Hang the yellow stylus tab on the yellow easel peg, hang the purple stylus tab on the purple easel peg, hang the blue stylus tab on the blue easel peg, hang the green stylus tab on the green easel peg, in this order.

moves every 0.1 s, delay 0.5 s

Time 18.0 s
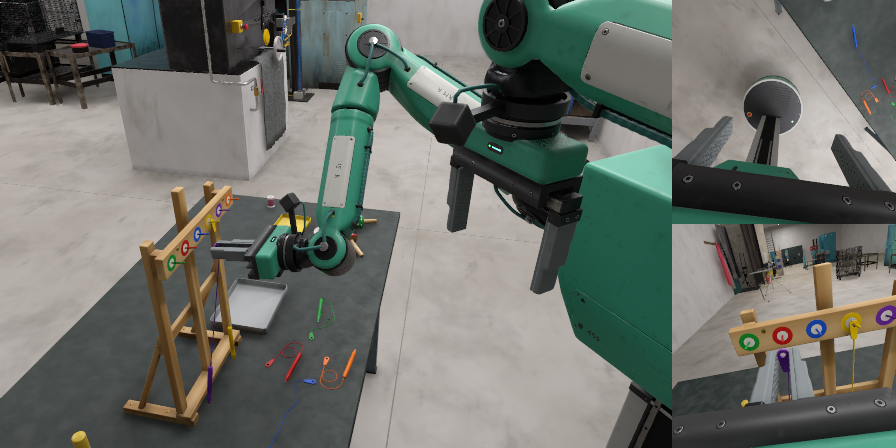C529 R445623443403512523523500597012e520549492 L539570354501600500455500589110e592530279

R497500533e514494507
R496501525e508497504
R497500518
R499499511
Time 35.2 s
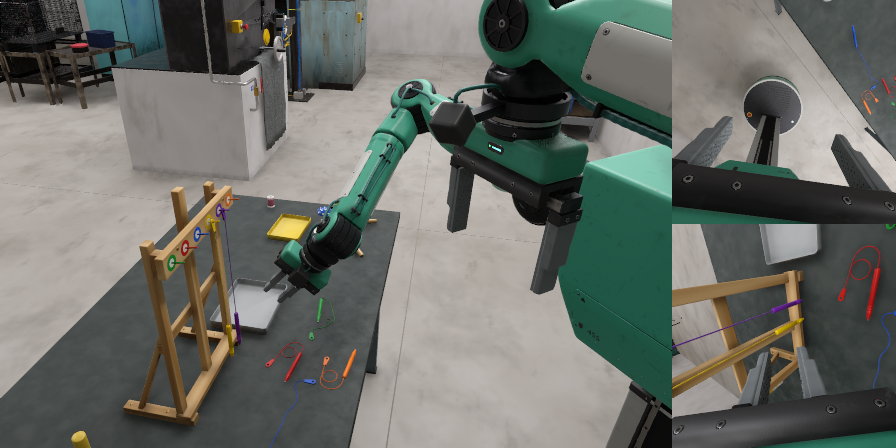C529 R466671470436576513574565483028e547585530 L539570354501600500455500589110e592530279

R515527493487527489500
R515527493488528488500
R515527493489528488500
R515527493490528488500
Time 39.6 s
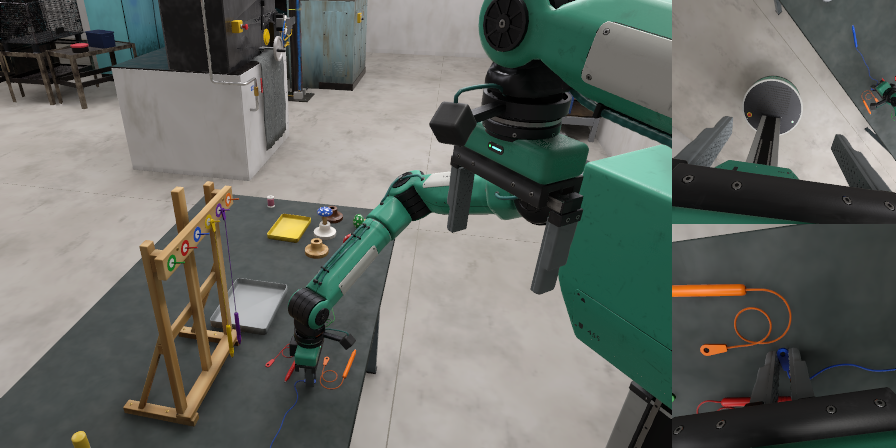C529 R485730464500600500485500401012e547635520 L539570354501600500455500589110e592530279

R500492498
R498484493500498500500
R495478486500496500500
R491472477500493501500
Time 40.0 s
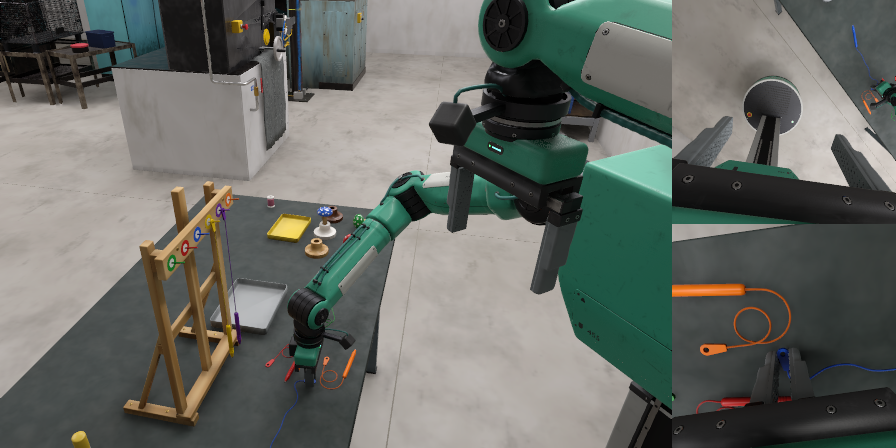C529 R485730464500600500485500401012e547635520 L539570354501600500455500589110e592530279

R488470469500488501500
R484469462499482501500
R482469457499478501500
R481468456499473502500
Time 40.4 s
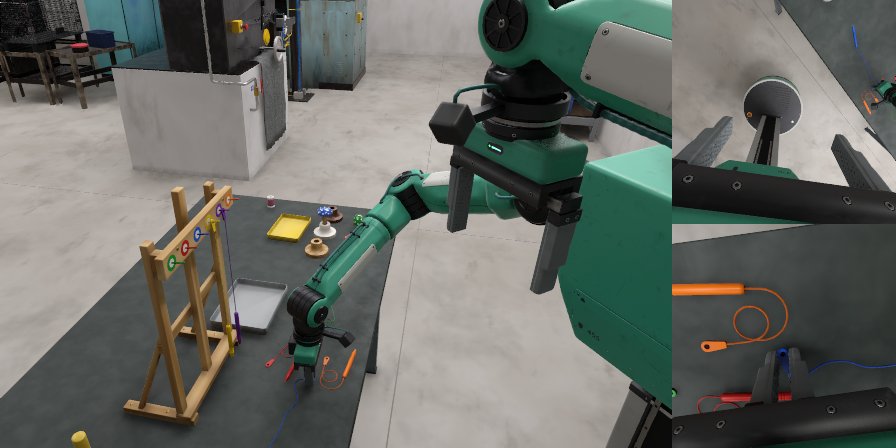C529 R485727462500600500486500401012e547634520 L539570354501600500455500589110e592530279

R481469456500470503500
R480468456500469506500
R480469456501469508500
R480468456502469511500
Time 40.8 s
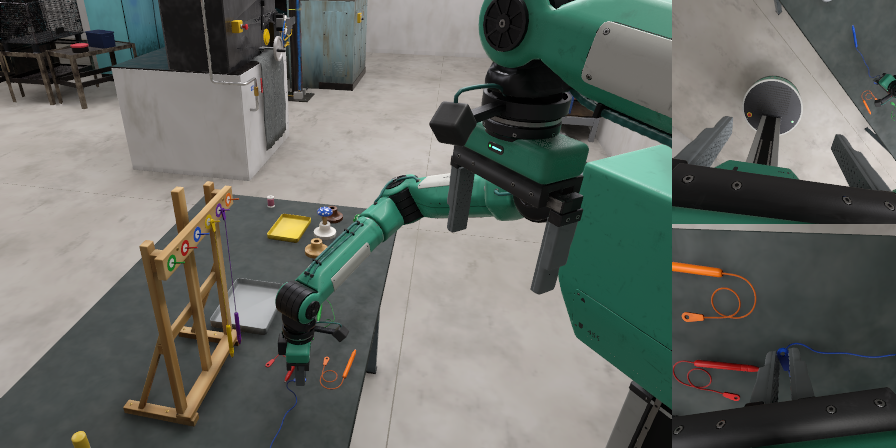C529 R479715450499600499503499400012e541636515 L539570354501600500455500589110e592530279

R480468455504469513500
R480468457506470515500
R480468459508470517500
R482466465509471518500
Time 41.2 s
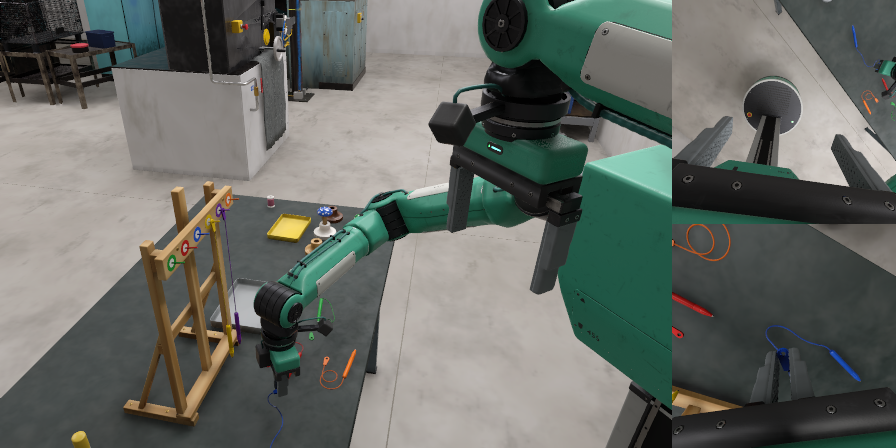C529 R470702431496600498544500410012e532641504 L539570354501600500455501589110e592530279

R486466473511472517500
R491465482514473517500
R495465490516474517500
R497465497517475516500
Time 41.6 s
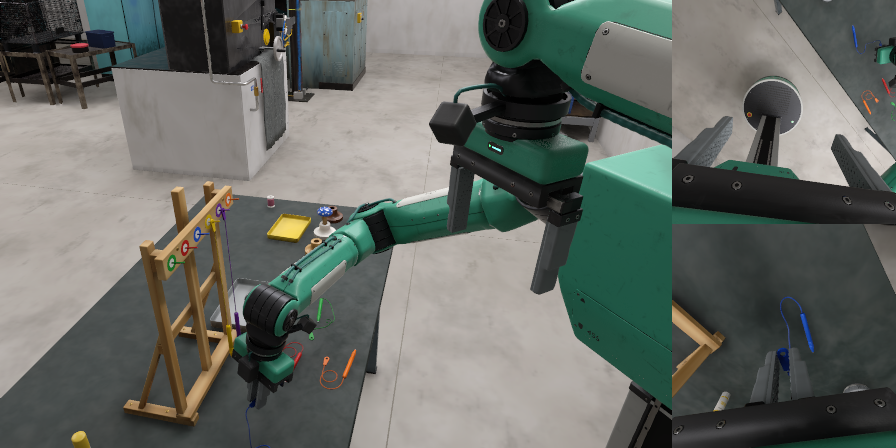C529 R461690412479598498578515439012e522641492 L539570354501600500455500589110e592530279

R498465500519476515500
R500465500521478514500
R500464501523479514500
R500464502525480513500
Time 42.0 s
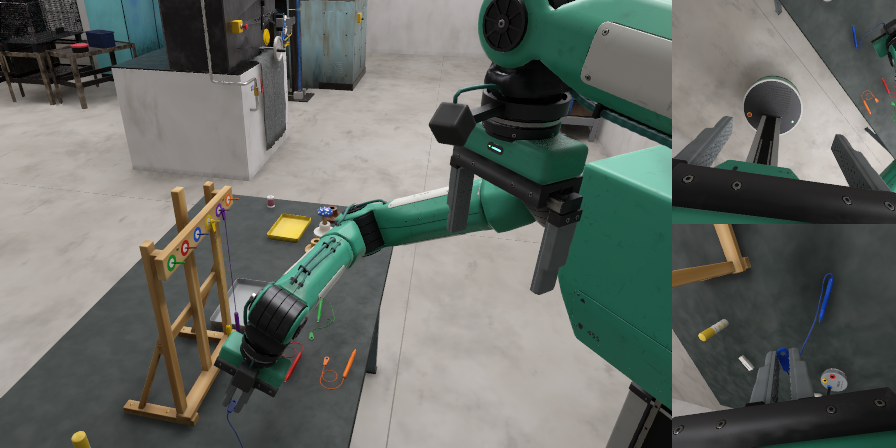C529 R454675400456590500588543481012e515637484 L539570354501600500455500589110e592530279

R500464504526481512500
R500464511528483511500
R500464520529484511500
R500464529529485510500
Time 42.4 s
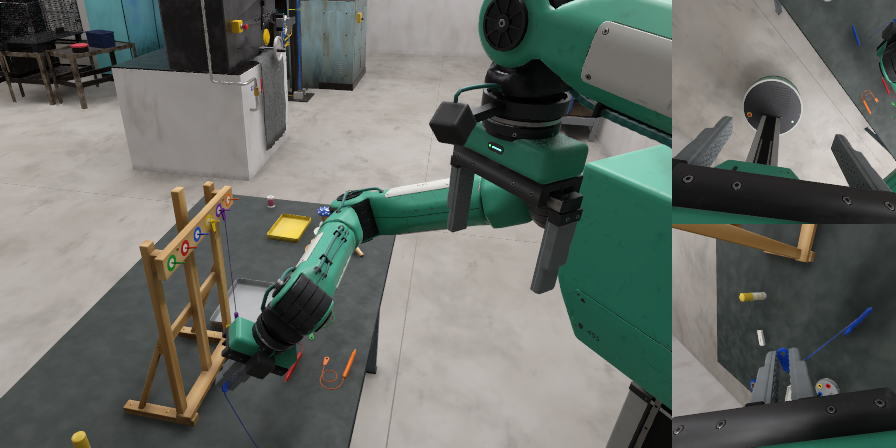C529 R453661399436577504575560526012e512629485 L539570354501600500455501589110e592530279

R500465537530486510500
R500466545528489510500e518472537
R500469551526491510500
R500475554522494511500
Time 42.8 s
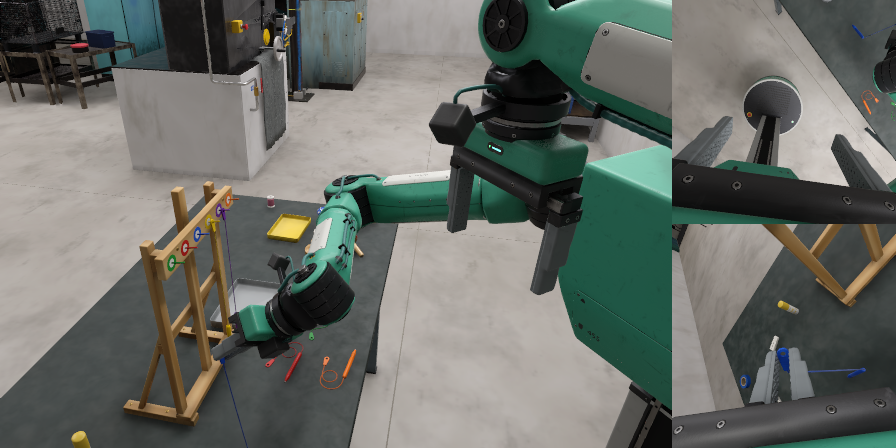C529 R452646402422561511551553567012e509621487 L539570354501600500455500589110e592530279

R499483554517496511500
R496490550511498511500
R493496545507500510500
R490498537504501508500
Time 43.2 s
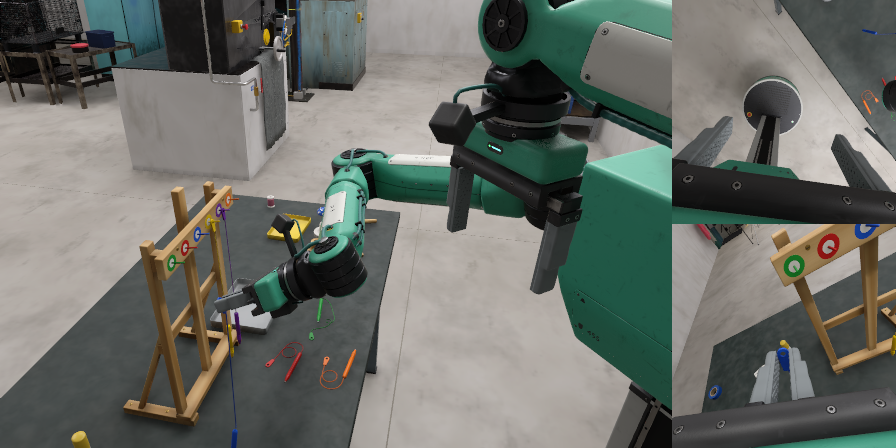C529 R451631417411543517529524593012e514609499 L539570354501600500455500589110e592530279

R488499529502500506500
R490500518501500503500
R492500511501500502500
R496500504
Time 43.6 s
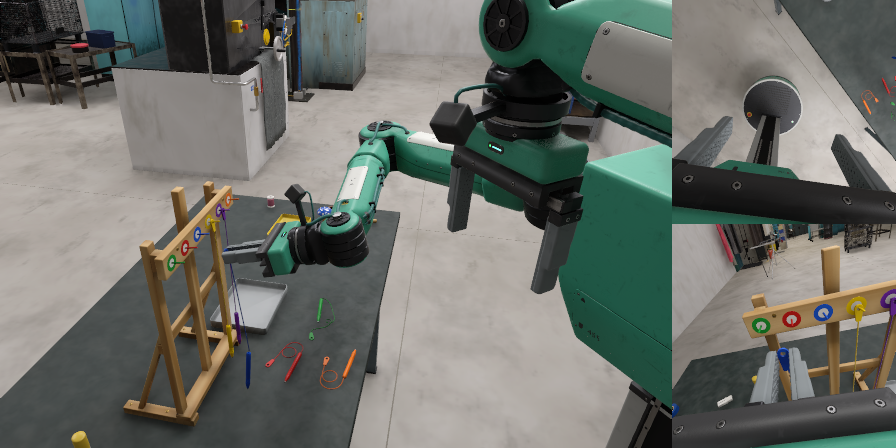C529 R450623440405524519520502598012e529601518 L539570354501600500455500589110e592530279

R499500501
hold
R501498499
hold
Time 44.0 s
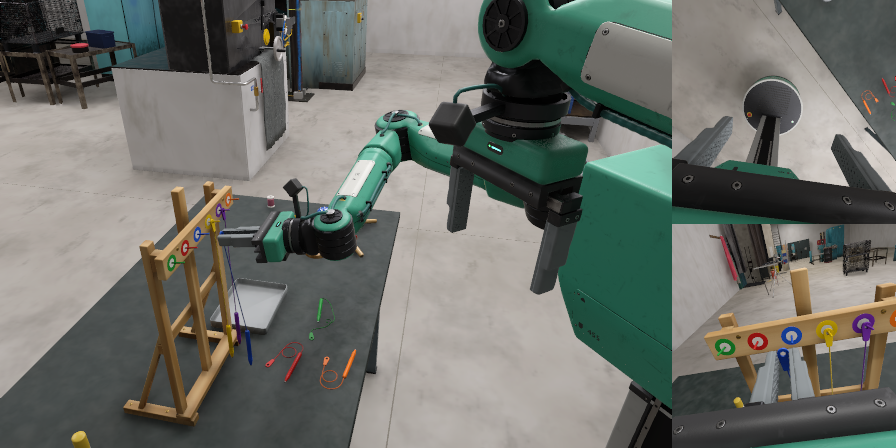C529 R445623453403514521521500598012e537598524 L539570354501600500455500589110e592530279

hold
hold
hold
hold
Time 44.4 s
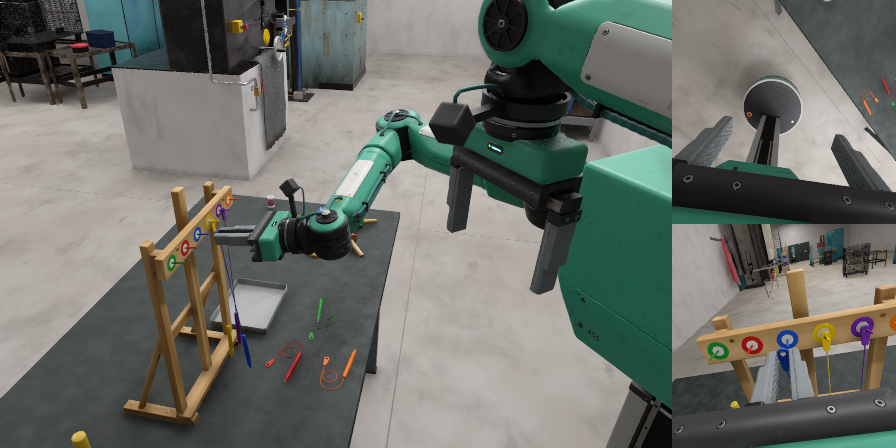C529 R444624455403513521521499598012e538598525 L539570354501600500455500589110e592530279

hold
hold
hold
hold
